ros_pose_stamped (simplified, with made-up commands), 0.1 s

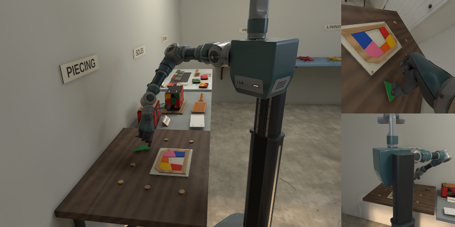R 379 -346 877, 13 -7 -99, 49 87 1, 36, tips 15 12 112, 15 82 113, 7 44 74, -10 40 66, -22 39 59. Base. Camera 885 589 1446, -53 -77 -36, -81 58 -4
pose: {position: {x: 0.3788, y: -0.3459, z: 0.8767}, orientation: {x: 0.254, y: 0.964, z: -0.016, w: 0.070}}
gripper: {position: 0.0361}
thumb: {thumb_x: 0.0152, thumb_y: 0.0119, thumb_z: 0.1120}
index: {index_x: 0.0153, index_y: 0.0824, index_z: 0.1131}
middle: {middle_x: 0.0066, middle_y: 0.0436, middle_z: 0.0739}
ring: {ring_x: -0.0099, ring_y: 0.0398, ring_z: 0.0661}
little: {little_x: -0.0217, little_y: 0.0395, little_z: 0.0592}
base: {forward: 0.0000, left: 0.0000, turn_left: 0.000}

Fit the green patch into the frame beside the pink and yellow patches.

pose: {position: {x: 0.3837, y: -0.3857, z: 0.8700}, orientation: {x: 0.208, y: 0.978, z: -0.001, w: 0.017}}
thumb: {thumb_x: 0.0154, thumb_y: 0.0120, thumb_z: 0.1119}
index: {index_x: 0.0153, index_y: 0.0823, index_z: 0.1124}
middle: {middle_x: 0.0066, middle_y: 0.0436, middle_z: 0.0740}
ring: {ring_x: -0.0099, ring_y: 0.0397, ring_z: 0.0661}
little: {little_x: -0.0215, little_y: 0.0395, little_z: 0.0593}
base: {forward: 0.0001, left: 0.0000, turn_left: 0.000}
